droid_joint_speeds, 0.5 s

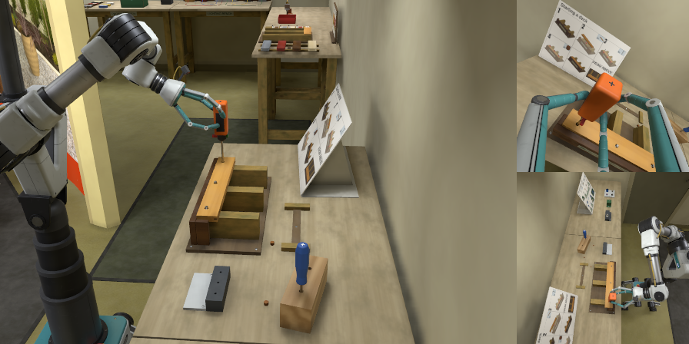R joints 130 -14 -100 97 -110 88 23, 504 232 259, 85 -1 -53, 0 -100 2, 40, tips 0 -36 199, 18 12 198, -17 11 198. Torso joints 330. Base. Camera 699 -1232 815, -5 89 -45, 100 4 -2

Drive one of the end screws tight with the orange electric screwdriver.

[-0.01, 0.00, -0.01, 0.01, -0.01, 0.00, 0.01, 0.86, 0.000, 0.000, 0.000, 0.000, 0.000, 0.000, 0.000, 0.000, 0.000, 0.000, 0.000, 0.000, 0.000]
